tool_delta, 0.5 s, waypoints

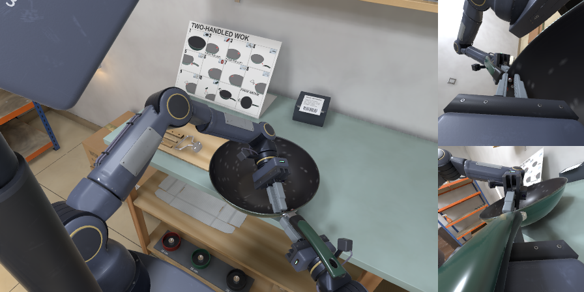R 177 679 457, -45 2 89, 85 32 42, 7. L 161 660 490, 16 30 -94, -46 87 20, 13. Base. Camera 746, 0 67 74, 100 0 0

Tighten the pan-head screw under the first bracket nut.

R500500500500500500497 L497496500517500370497 B500500500
